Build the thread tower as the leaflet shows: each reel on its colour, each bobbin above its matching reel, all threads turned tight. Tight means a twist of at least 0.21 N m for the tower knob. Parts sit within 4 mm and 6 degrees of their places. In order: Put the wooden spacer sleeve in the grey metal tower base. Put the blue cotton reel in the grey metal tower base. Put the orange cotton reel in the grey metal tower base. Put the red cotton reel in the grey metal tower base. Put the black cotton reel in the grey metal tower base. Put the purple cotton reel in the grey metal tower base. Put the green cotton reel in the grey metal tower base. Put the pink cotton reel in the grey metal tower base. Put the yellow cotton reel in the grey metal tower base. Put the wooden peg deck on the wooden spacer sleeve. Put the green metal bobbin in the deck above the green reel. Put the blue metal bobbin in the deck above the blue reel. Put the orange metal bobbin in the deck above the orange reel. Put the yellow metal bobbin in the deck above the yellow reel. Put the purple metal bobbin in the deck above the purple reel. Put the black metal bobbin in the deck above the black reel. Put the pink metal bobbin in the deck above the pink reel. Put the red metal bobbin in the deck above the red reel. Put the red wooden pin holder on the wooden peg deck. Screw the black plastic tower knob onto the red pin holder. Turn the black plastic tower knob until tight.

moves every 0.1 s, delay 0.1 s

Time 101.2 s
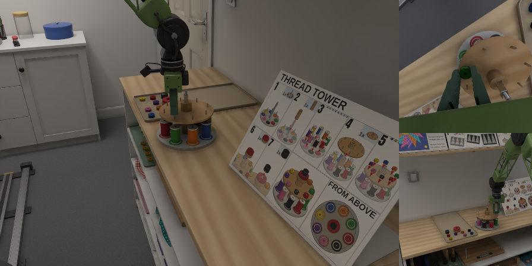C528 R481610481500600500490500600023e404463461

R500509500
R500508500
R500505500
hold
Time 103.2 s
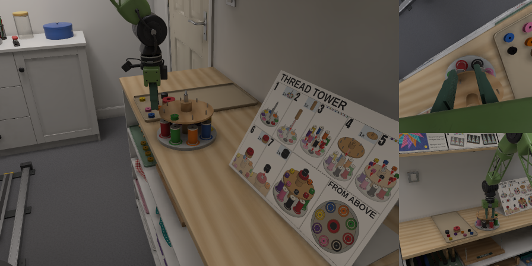C528 R463611501500600500490500600036e394459474

R485518547
R488520547
R490521546
R492522541
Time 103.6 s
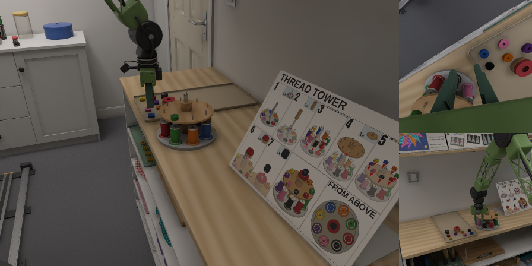C528 R457620522500600500490501600036e395465488

R495521529
R498519517
R499513507
R500507502
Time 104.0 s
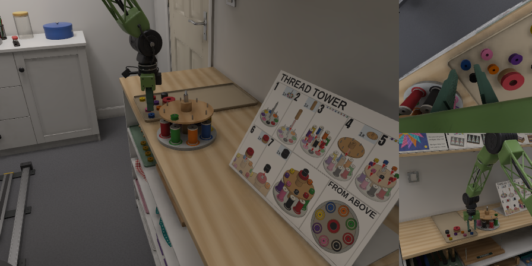C528 R456628530500600500490500600036e398471496

hold
R500501500
hold
hold
R500504499
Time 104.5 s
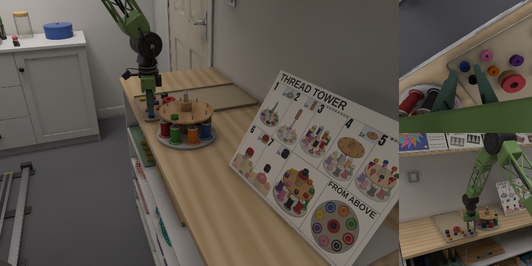C528 R456629530500600500490500600036e398471496

R500509499
R501513499
R500514500
R500511500
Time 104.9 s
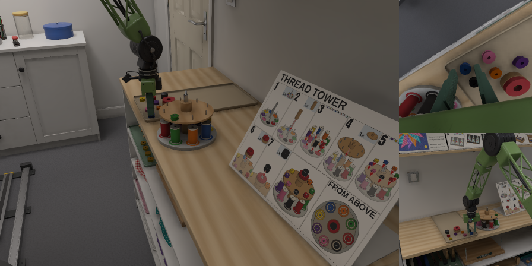C528 R456633530500600500490500600036e401474497

R500507500
hold
hold
R500500500500500500464
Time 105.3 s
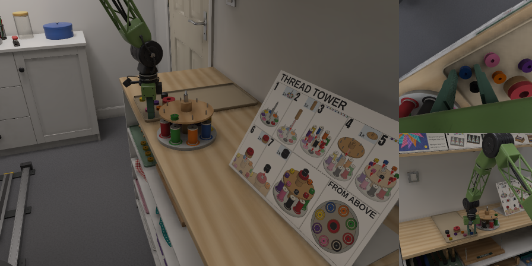C528 R456635530500600500490500600036e402475498

hold
hold
hold
hold
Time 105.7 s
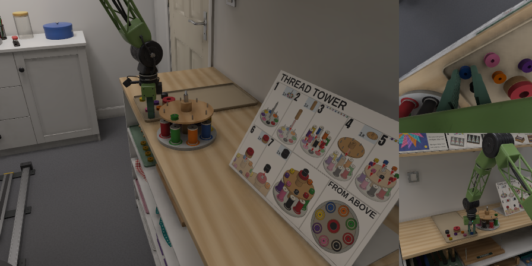C528 R456635530500600500490500600023e402475498

hold
R500499500
R500492500
R501483500
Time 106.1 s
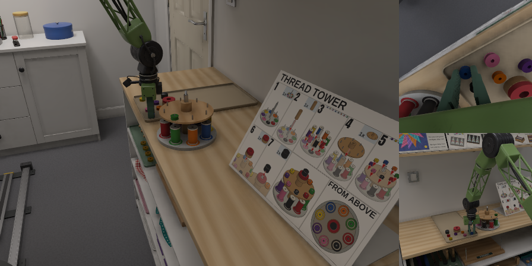C528 R456635530500600500490500600023e401474497

R505472498
R510465496
R517464493
R523467491
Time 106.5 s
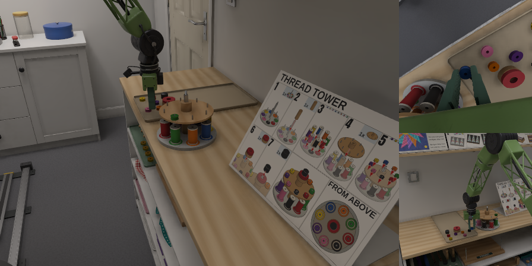C528 R459622529500600500490500599023e397467492

R529472488
R534475485
R540479481
R544482477
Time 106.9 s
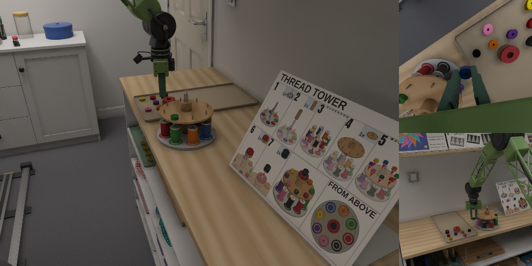C528 R472610523500600500490500599023e399466484

R546487473
R545490470
R542492465
R539493462
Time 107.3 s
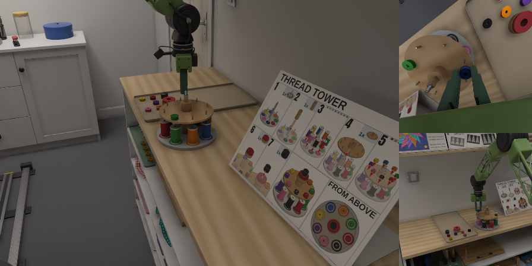C528 R492604511500600500490500599023e408471476

R533496459
R525500458
R515504466
R508509478
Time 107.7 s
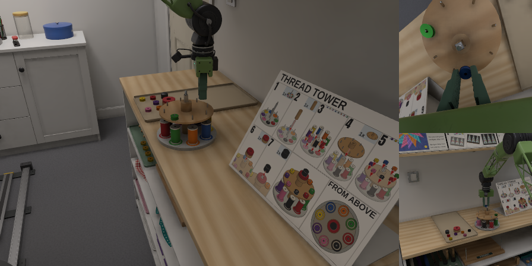C528 R505603493500600500490500600023e414474466

R503510490
R501507497
R499503500
R499501500
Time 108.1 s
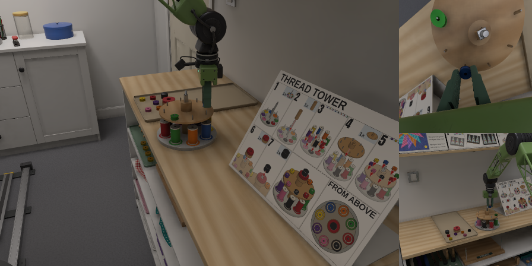C528 R506606489500600500490500600023e416475465

hold
hold
hold
R500505500
R500510500
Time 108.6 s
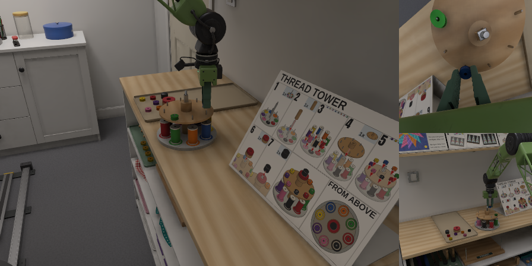C528 R506607489500600500490500600023e416475465

R500511500
R500509500
R500509500
R500509500
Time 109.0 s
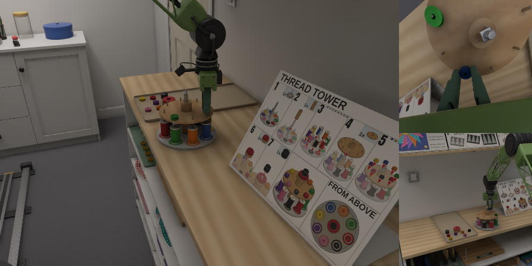C528 R506612489500600500490500600023e418477466

R500505500
hold
hold
R500500500500500500513
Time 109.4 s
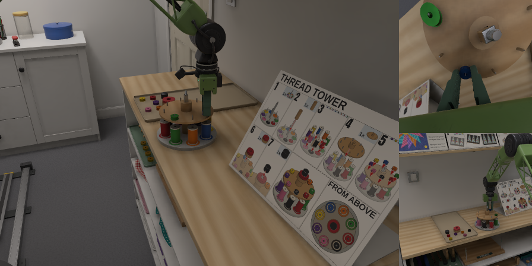C528 R506613489500600500490500600023e418478466

hold
hold
hold
R500499500
R500493500
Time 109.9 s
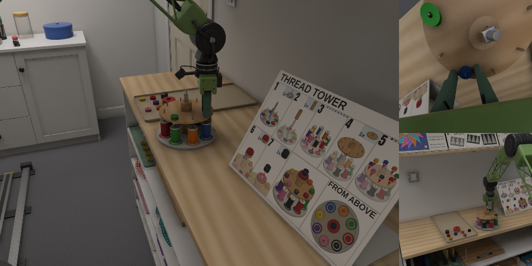C528 R506613489500600500490500600036e418478466

R500487501
R500484508500499500500
R499485517500498500500
R496489529500497500500
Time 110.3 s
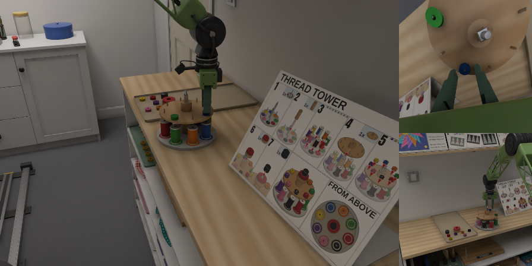C528 R506608491500600500489500599036e416475467

R491494538500496500500
R483500544500495500500
R476502545500495500500
R471504543500495500500
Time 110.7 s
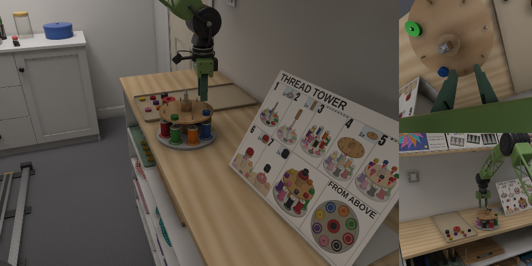C528 R500606508500600500483500598036e411474477

R469507540500495500500
R466508538501495500500
R464509537501495501500
R463510535500495501500
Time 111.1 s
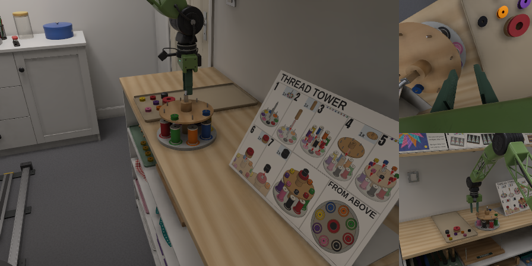C528 R486609526500600500475500597036e405472488

R463513533500495500500
R463515531500495500500
R465518528500495500500
R470523523500496500500
